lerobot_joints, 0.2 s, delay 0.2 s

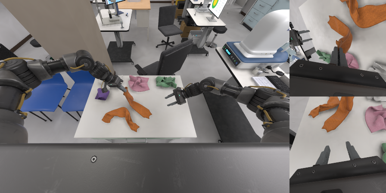R joints 57 46 -85 90 -43 15 22, 482 -178 908, -3 72 -69, 96 21 17, 50. L joints 78 39 -92 99 -56 8 -54, 514 140 1009, -3 -53 -85, 38 78 -50, 3. Torso joints 871. Base. Camera 120 0 1553, 53 0 -85, 0 -100 0
{"right_j1.pos": 57.0, "right_j2.pos": 45.8, "right_j3.pos": -85.2, "right_j4.pos": 90.4, "right_j5.pos": -43.2, "right_j6.pos": 15.3, "right_j7.pos": 21.6, "right_grip.pos": 46, "left_j1.pos": 78.0, "left_j2.pos": 38.9, "left_j3.pos": -91.8, "left_j4.pos": 99.2, "left_j5.pos": -55.7, "left_j6.pos": 7.6, "left_j7.pos": -53.8, "left_grip.pos": 3, "t1.pos": 871.1, "forward.pos": 0.0, "left.pos": 0.0, "turn_left.pos": 0.0}

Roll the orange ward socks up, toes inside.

{"right_j1.pos": 57.0, "right_j2.pos": 45.8, "right_j3.pos": -85.2, "right_j4.pos": 90.4, "right_j5.pos": -43.2, "right_j6.pos": 15.3, "right_j7.pos": 21.6, "right_grip.pos": 46, "left_j1.pos": 76.7, "left_j2.pos": 39.3, "left_j3.pos": -92.4, "left_j4.pos": 96.1, "left_j5.pos": -55.0, "left_j6.pos": 6.7, "left_j7.pos": -54.2, "left_grip.pos": 2, "t1.pos": 871.0, "forward.pos": 0.1, "left.pos": 0.0, "turn_left.pos": 0.0}
